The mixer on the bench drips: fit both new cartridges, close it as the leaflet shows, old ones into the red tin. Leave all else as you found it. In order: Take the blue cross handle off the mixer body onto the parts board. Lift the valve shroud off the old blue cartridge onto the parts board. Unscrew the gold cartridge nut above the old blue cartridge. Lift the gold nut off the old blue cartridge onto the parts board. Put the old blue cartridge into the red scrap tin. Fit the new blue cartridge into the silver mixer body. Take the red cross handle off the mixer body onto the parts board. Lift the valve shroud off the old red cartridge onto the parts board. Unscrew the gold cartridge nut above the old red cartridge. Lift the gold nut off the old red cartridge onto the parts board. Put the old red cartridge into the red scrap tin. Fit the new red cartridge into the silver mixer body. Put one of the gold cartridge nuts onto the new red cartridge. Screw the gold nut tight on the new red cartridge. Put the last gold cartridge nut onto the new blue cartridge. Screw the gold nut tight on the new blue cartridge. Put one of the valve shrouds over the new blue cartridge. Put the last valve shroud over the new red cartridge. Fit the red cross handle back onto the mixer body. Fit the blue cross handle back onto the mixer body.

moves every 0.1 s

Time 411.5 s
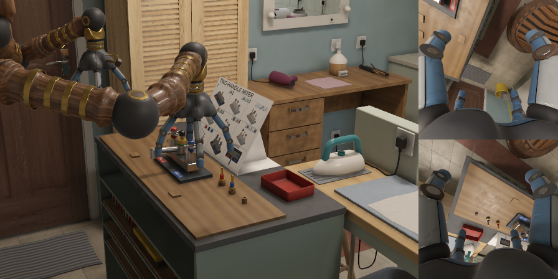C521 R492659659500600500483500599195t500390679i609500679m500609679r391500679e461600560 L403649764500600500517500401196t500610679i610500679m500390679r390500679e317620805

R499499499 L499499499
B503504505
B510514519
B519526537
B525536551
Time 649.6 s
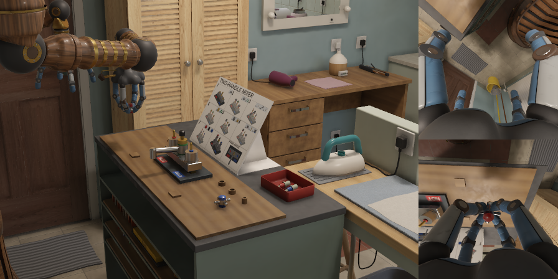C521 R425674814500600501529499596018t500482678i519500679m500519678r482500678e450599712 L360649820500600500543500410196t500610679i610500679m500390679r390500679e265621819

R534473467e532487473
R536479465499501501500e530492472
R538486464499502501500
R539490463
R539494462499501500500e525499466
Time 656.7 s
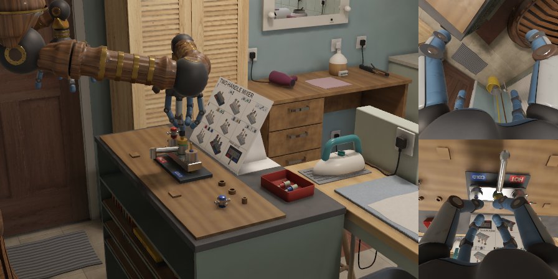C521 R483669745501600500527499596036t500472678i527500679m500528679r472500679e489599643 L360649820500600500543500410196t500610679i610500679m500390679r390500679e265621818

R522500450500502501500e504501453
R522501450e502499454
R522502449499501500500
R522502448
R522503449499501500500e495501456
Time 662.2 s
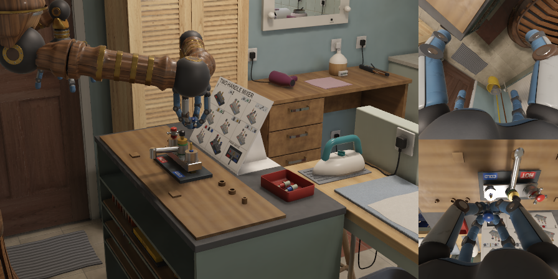C521 R488665738500600499534501594018t500481679i519500679m500519679r481500679e490597633 L360649820500600500543500410196t500610679i610500679m500390679r390500679e265621818

R496509507
R498507500
hold
hold
hold
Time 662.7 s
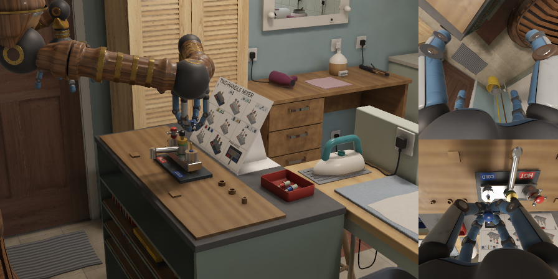C521 R487668739500600500534500594018t500481679i519500679m500519679r481500679e490599635 L360649820500600500543500410196t500610679i610500679m500390679r390500679e265621818

hold
hold
hold
hold
R499506498
R499514498i479500488r521497488
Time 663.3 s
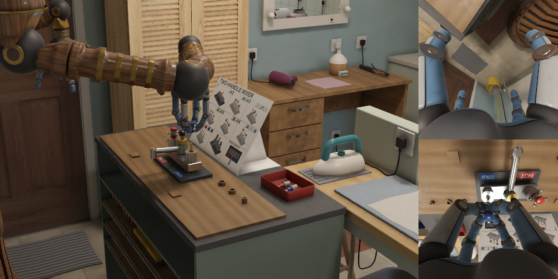C521 R487670739500600500534500594018t500481679i519500679m500519679r481500679e489600634 L360649820500600500543500410196t500610679i610500679m500390679r390500679e265621818

R499521498
R499523498
R499518498e498508502
R500509499e499503502
R500504499e500500503
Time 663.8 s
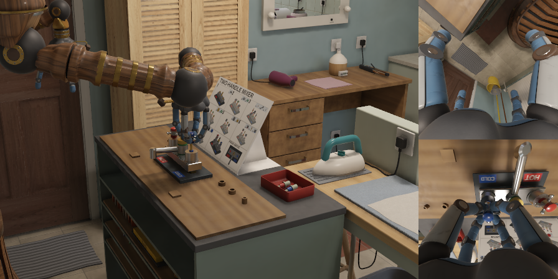C521 R487679739500600500534500594018t500481679i519500680m500519679r481500679e488605634 L360649820500600500543500410196t500610679i610500679m500390679r390500679e265621818

Re500500502
R499500499
hold
R498500498
hold
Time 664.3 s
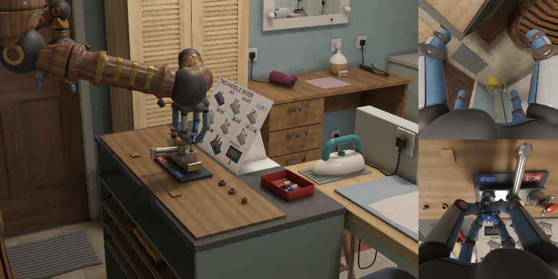C521 R487680739500600500534500594018t500481679i519500679m500519679r481500679e488605635 L360649820500600500543500410196t500610679i610500679m500390679r390500679e265621818

R500500498
R501500498
R500500498
hold
hold
R500504498
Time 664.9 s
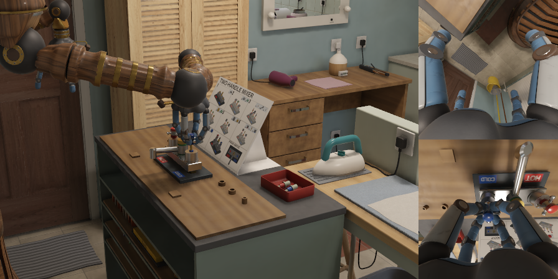C521 R487680739500600500534500594018t500481679i519500680m500519679r481500679e488605634 L360649820500600500543500410196t500610679i610500679m500390679r390500679e265621818

R499508499
R499510499
R500510499
R500509499
R499506498
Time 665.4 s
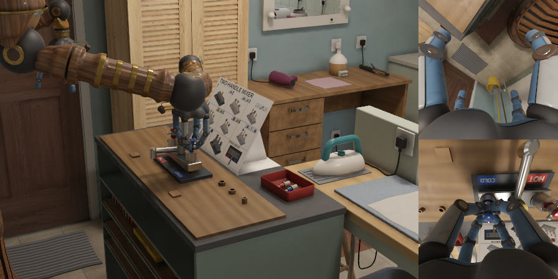C521 R487686739500600500534500594018t500481679i519500680m500519679r481500679e487608635 L360649820500600500543500410196t500610679i610500679m500390679r390500679e265621818

R499503498
hold
Ri479499488r520499489
hold
Rt500510495i484499492m499485492r516499492
Rt500503498i494500497m500495497r505499497
Rt500499500i501500500m500501500r499500500
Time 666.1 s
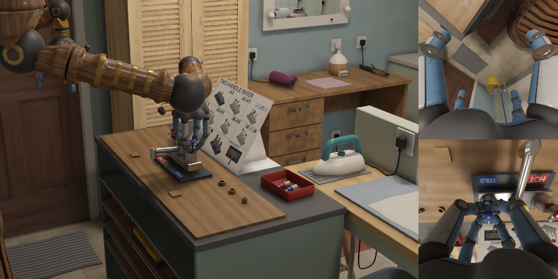C521 R487687739500600500534500594019t500480679i519500680m500520679r480500679e487609635 L360649820500600500543500410196t500610679i610500679m500390679r390500679e265621818

R499500498t500499500i501500500m500501500r499500500
Rt500498500i502500500m500501500r499500500
Rt500498500i502500500m500502500r498500500
R500499499t500495499i507500499m500505499r495500499
R500498499t500490499i511500499m500512499r489500499
R499497499t500489500i511500500m500511500r489500500
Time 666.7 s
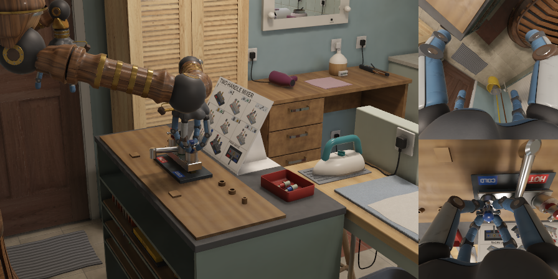C521 R487686739500600500534500594037t500471678i528500679m500529678r472500678e487609635 L360649820500600500543500410196t500610679i610500679m500390679r390500679e265621818

R499492498i508500500
R499485498
R500475499i501500500e504485502
R499466499t500498500i502500500m500503500r497500500e505480502
R497460495t500492500i508500500m500508500r492500500e505479499
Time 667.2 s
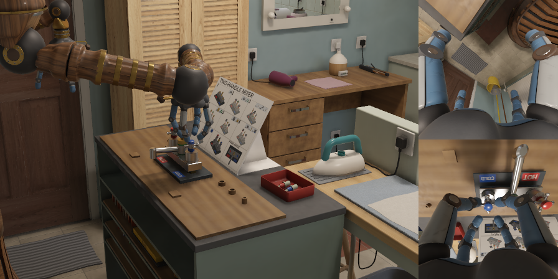C521 R487674739500600500534500594050t500465679i535500679m500535679r465500679e489603634 L360649820500600500543500410196t500610679i610500679m500390679r390500679e265621818

R493460488t500487500i513500500m500513500r487500500
R487466478t500484500i517500500m500516500r484500500
R481474469t500487500i514500500m500514500r486500500
R477484462
R476491460e499497468
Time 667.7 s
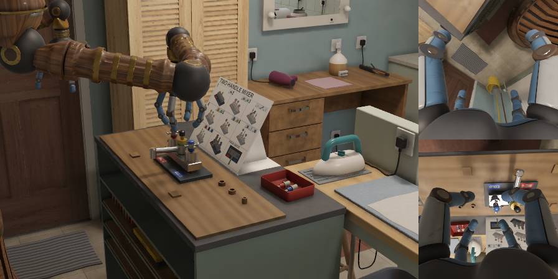C521 R478659724501600501534499594088t500446679i554500679m500554679r446500679e490597622 L360649820500600500543500410196t500610679i610500679m500390679r390500679e265621818

R478495463
R480497469
R485499477
R491499485
R496500492
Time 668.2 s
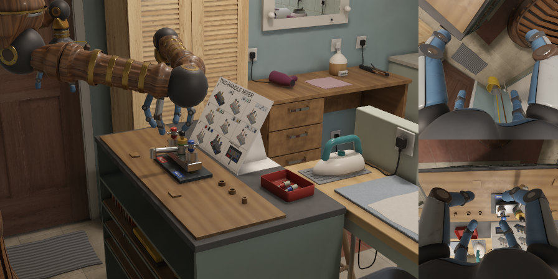C521 R470658712500600501534499594089t500445679i554500679m500555679r446500679e489597609 L360649820500600500543500410196t500610679i610500679m500390679r390500679e265621818

R498500497
hold
hold
hold
hold
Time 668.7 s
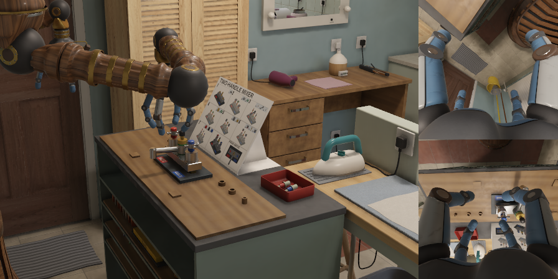C521 R469658711500600500534500594089t500445679i554500679m500555679r446500679e489597609 L360649820500600500543500410196t500610679i610500679m500390679r390500679e265621818

hold
hold
hold
hold
hold
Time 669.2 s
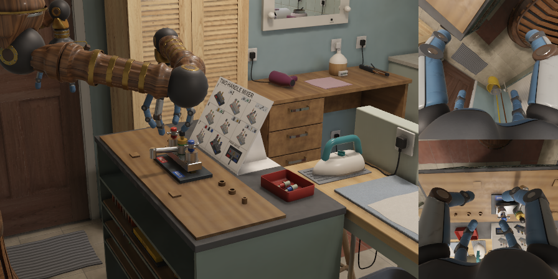C521 R470658711500600500534500594089t500445679i554500679m500555679r446500679e489597609 L360649820500600500543500410196t500610679i610500679m500390679r390500679e265621818

done
